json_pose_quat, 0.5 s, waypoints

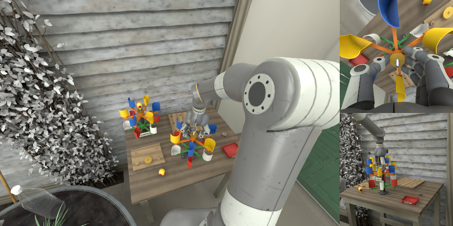R 519 -2 223, 0 0 -100, 42 91 0, 38, tips 0 -29 175, 30 25 177, 0 32 179, -30 26 177. Base. Camera 24 153 841, 74 -3 -68, -4 -100 0
{"arm": {"position": [0.519, -0.002, 0.223], "rotation": [0.000, -0.218, -0.976, -0.001], "gripper": 0.038, "thumb": [0.000, -0.029, 0.175], "index": [0.030, 0.025, 0.177], "middle": [0.000, 0.032, 0.179], "ring": [-0.030, 0.026, 0.177]}, "base": [0.000, 0.000, 0.000]}

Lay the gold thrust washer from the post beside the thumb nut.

{"arm": {"position": [0.521, -0.005, 0.280], "rotation": [-0.001, -0.218, -0.976, -0.001], "gripper": 0.023, "thumb": [0.000, -0.020, 0.173], "index": [0.030, 0.022, 0.177], "middle": [0.000, 0.019, 0.177], "ring": [-0.030, 0.022, 0.177]}}
